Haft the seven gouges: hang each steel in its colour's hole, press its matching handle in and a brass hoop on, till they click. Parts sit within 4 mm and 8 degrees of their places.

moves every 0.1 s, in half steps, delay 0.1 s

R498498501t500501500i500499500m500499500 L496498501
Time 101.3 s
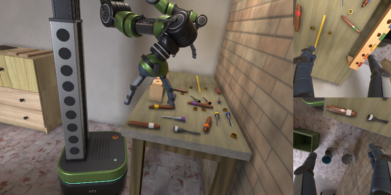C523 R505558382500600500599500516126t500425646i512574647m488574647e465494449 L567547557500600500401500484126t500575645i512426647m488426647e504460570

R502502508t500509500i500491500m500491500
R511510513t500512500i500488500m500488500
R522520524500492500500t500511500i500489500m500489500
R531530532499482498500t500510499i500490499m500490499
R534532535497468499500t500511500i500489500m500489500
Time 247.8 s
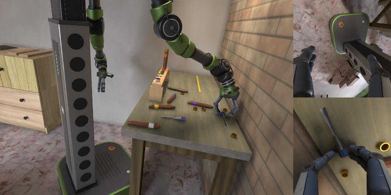C523 R607599453498600492414502552035t500474645i512526647m488525646e520502450 L424622556502592462538464415126t500575645i512426647m488426647e421510538

Rt500512500
Ri500489500m500488500
R497504499i500497500m500494500
Rt500500499i500499499m500494500
Rt500505498i500494497m500498499
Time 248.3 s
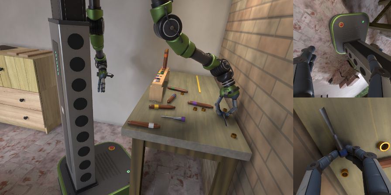C523 R607599453498600492414502552015t500483646i512516648m488514647e520502450 L425622556502592462538464415126t500575645i512426647m488426647e421510538

Rt500512495i500488495m500494497
Rt500518492i500483494m500490496
Rt500519492i500482493m500490496
Rt500516493i500481493m500492497
Ri500482493
hold
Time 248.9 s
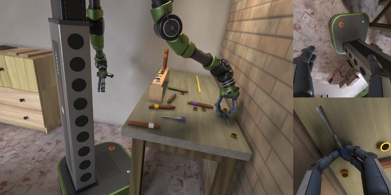C523 R607600453498600492414502552008t500487644i512516647m488508644e520502450 L425622556502592462538464415126t500575645i512426647m488426647e421510538

Rm500496498
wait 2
R498486501
R497470503499500498500
R489454518503496491500t500513495i500481493m500497499
R476448535507492481500t500509497i500483494m500499500
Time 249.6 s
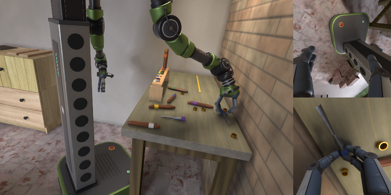C523 R607597454498600492414503552008t500487644i512517648m488507644e519503450 L425622556502592462538464415126t500575645i512426647m488426647e421510538

R458458551512488471500
R448470561516486464500t500511496i500482493
R452478561518484458500t500513494i500481492m500497498
R464480558522484457500t500515494i500479492m500496498
R484478549525482459500t500515493i500479491m500495497
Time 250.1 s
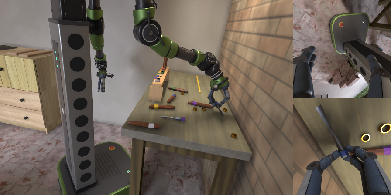C523 R600590464520598501413517545008t500487644i512517648m488507644e499508447 L424622555502592462538464415126t500575645i512426647m488426647e421510538

R501478544527482460500t500515494
R517478539530480461500i500478491
R523480539531478465500
R519476540534476468500
R510472545536476474500
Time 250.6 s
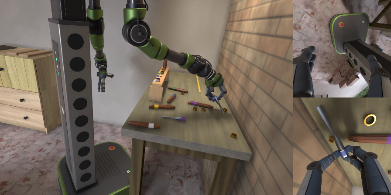C523 R602586473541589520414531539008t500487644i512517648m488507644e487510444 L425622556502592462538464415126t500575645i512426647m488426647e421510538

R494466548539474479500
R483460552541472483500
R470456556542472487500
R458456558542472493500
R442458561542470499500
